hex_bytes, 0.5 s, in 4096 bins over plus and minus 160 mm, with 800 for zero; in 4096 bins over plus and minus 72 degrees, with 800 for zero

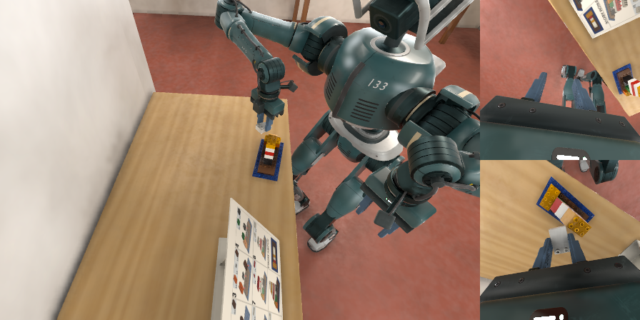R 93 629 641, -1 100 0, 59 1 -81, 30. L 291 512 236, -1 100 1, -53 -1 85, 50. Base. Camera 815, 1 79 61, 100 -2 0

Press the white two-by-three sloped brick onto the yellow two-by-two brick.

82B9F67EB8087F83F8FFF8008008008008008008A9800800800
